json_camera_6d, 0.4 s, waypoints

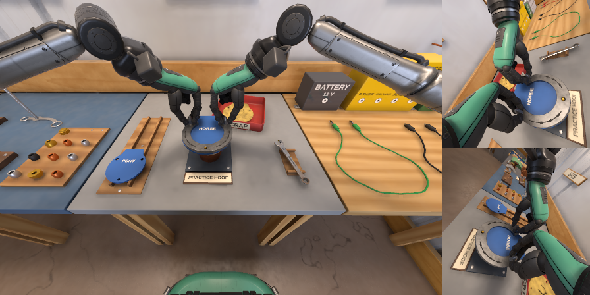R 12 -77 392, -2 68 73, -96 -23 19, 5, tips 14 36 124, 24 57 126, 7 55 125, -10 42 56, -22 41 51. L -85 -76 393, 0 67 74, -75 49 -45, 4, tips 15 -35 124, 25 -55 126, 6 -54 125, -10 -43 56, -22 -42 51. Base. Head 0 34. Camera 372, 0 -68 -73
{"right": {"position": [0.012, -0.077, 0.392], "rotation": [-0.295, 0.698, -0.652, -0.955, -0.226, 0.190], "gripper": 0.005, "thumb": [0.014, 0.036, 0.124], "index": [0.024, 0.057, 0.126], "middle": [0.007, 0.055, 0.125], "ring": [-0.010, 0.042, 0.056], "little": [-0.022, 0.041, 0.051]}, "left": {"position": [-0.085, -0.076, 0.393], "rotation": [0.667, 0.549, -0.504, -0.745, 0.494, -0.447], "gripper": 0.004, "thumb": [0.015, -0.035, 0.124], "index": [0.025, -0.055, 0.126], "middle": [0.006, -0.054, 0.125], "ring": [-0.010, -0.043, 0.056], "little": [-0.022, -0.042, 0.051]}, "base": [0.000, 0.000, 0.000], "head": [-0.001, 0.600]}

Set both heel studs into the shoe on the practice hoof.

{"right": {"position": [0.012, -0.076, 0.392], "rotation": [-0.287, 0.699, -0.655, -0.958, -0.220, 0.184], "gripper": 0.004, "thumb": [0.014, 0.035, 0.124], "index": [0.024, 0.058, 0.126], "middle": [0.007, 0.056, 0.125], "ring": [-0.011, 0.043, 0.056], "little": [-0.021, 0.041, 0.051]}, "left": {"position": [-0.085, -0.076, 0.393], "rotation": [0.668, 0.548, -0.504, -0.745, 0.495, -0.447], "gripper": 0.004, "thumb": [0.015, -0.034, 0.124], "index": [0.025, -0.056, 0.126], "middle": [0.006, -0.055, 0.125], "ring": [-0.010, -0.044, 0.056], "little": [-0.022, -0.042, 0.051]}, "base": [0.000, 0.000, 0.000], "head": [0.009, 0.609]}
